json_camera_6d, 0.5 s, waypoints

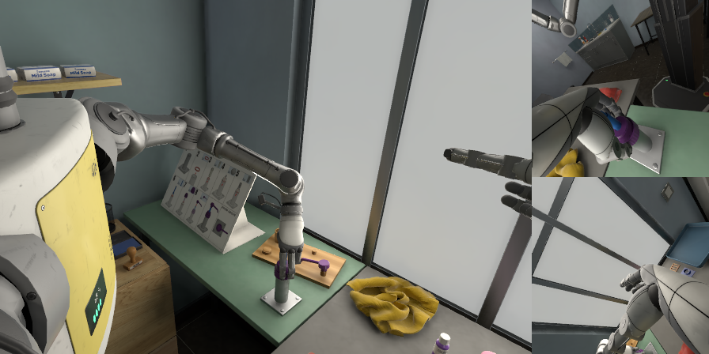R 276 -12 410, -29 -32 90, 87 31 39, 104, tips 9 -10 133, 25 112 135, 7 113 135, -11 113 131. L 53 257 952, -3 91 41, -3 -41 91, 44, tips 14 -21 134, 24 -84 136, 3 -79 135, -11 -47 60. Base. Camera 1598, 4 -91 -41
{"right": {"position": [0.276, -0.012, 0.410], "rotation": [0.402, -0.896, -0.188, 0.868, 0.308, 0.390], "gripper": 0.104, "thumb": [0.009, -0.010, 0.133], "index": [0.025, 0.112, 0.135], "middle": [0.007, 0.113, 0.135], "ring": [-0.011, 0.113, 0.131]}, "left": {"position": [0.053, 0.257, 0.952], "rotation": [-0.999, -0.019, -0.042, -0.030, -0.413, 0.910], "gripper": 0.044, "thumb": [0.014, -0.021, 0.134], "index": [0.024, -0.084, 0.136], "middle": [0.003, -0.079, 0.135], "ring": [-0.011, -0.047, 0.060]}, "base": [0.000, 0.000, 0.000]}

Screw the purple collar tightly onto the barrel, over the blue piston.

{"right": {"position": [0.276, -0.013, 0.410], "rotation": [0.401, -0.897, -0.189, 0.869, 0.306, 0.390], "gripper": 0.104, "thumb": [0.009, -0.010, 0.133], "index": [0.025, 0.112, 0.135], "middle": [0.007, 0.113, 0.135], "ring": [-0.011, 0.113, 0.131]}, "left": {"position": [0.050, 0.256, 0.951], "rotation": [-0.989, 0.026, -0.147, -0.145, -0.413, 0.899], "gripper": 0.059, "thumb": [0.013, -0.012, 0.134], "index": [0.025, -0.091, 0.136], "middle": [0.005, -0.089, 0.135], "ring": [-0.011, -0.045, 0.065]}, "base": [-0.001, 0.000, 0.000]}
